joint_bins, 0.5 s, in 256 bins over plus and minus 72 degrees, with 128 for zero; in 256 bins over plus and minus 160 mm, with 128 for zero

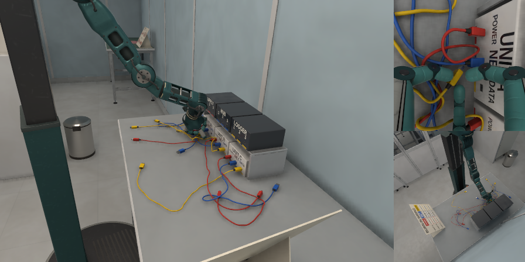R joints 17 26 43 34 -84 2, 553 -23 16, 56 22 -80, 69 -66 30, 22, tips 0 -20 137, 17 10 136, -17 10 136. Torso joints 827. Base. Camera -112 -1034 596, 48 77 -42, 85 -52 3

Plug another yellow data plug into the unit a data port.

128 129 125 128 130 127 29 128 132 128 126 127 128 131 127 127 128 128 128 128
